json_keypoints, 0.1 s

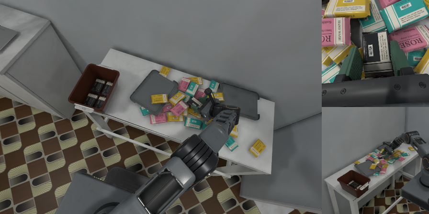R 653 -175 48, 36 65 -67, 91 -39 11, 49. Camera 242 -54 790, 40 6 -91, 33 -94 8
{"arm": {"points": [609.6, -253.0, 127.6, 621.6, -161.1, 43.9, 684.5, -188.3, 51.5]}}

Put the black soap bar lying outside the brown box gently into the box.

{"arm": {"points": [608.7, -252.3, 138.6, 624.9, -162.3, 55.3, 679.6, -186.0, 61.9]}}
